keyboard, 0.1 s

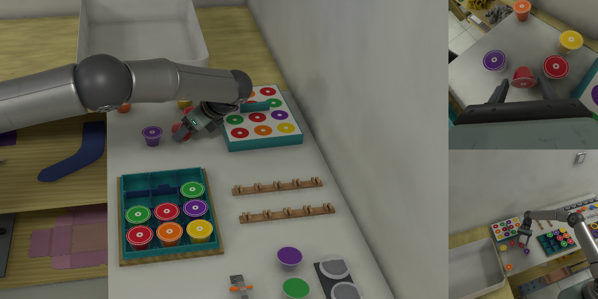R -89 814 1160, -53 77 36, 56 0 83, 63. Camera 843, 1 60 80, 100 -1 0

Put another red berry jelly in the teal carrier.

> x6
